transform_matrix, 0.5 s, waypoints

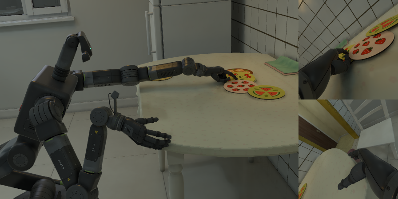R 578 -337 800, 92 32 -24, 27 -93 -23, 96, tips 15 -12 123, 21 106 124, 4 106 125, -13 107 122, -28 104 102. L 961 216 751, 50 4 -87, -86 -7 -50, 0, tips 32 -78 95, 29 -110 121, 5 -40 64, -10 -38 59, -22 -38 54. Camera 503 -1451 1333, 3 94 -35, 100 -6 -8
right matrix: 0.295 0.273 0.916 0.578 -0.145 -0.935 0.325 -0.337 0.944 -0.229 -0.236 0.800; gripper: 0.096; thumb: 0.015 -0.012 0.123; index: 0.021 0.106 0.124; middle: 0.004 0.106 0.125; ring: -0.013 0.107 0.122; little: -0.028 0.104 0.102
left matrix: 0.082 -0.863 0.498 0.961 -0.997 -0.073 0.039 0.216 0.003 -0.499 -0.866 0.751; gripper: 0.000; thumb: 0.032 -0.078 0.095; index: 0.029 -0.110 0.121; middle: 0.005 -0.040 0.064; ring: -0.010 -0.038 0.059; little: -0.022 -0.038 0.054

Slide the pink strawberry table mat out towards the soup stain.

right matrix: 0.287 0.274 0.918 0.577 -0.145 -0.935 0.324 -0.338 0.947 -0.227 -0.229 0.800
left matrix: 0.030 -0.870 0.492 0.961 -1.000 -0.026 0.013 0.212 0.001 -0.492 -0.870 0.752; thumb: 0.033 -0.077 0.095; index: 0.029 -0.110 0.122; middle: 0.005 -0.040 0.065; little: -0.021 -0.038 0.054
